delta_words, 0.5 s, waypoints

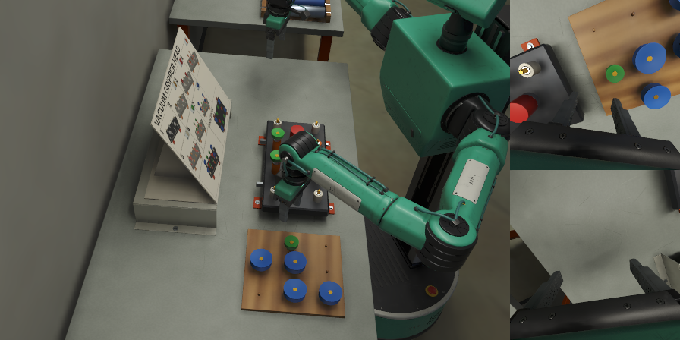R 120 981 1513, 0 100 0, -36 0 -93, 110. L 144 1051 874, 0 100 -1, -55 0 -83, 54. Base. Camera 1151, 4 72 69, 100 -5 0

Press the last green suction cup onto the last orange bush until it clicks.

R right 0 tipaway 0 open 1 L right 8 down 33 near 50 cw 4 B500500500
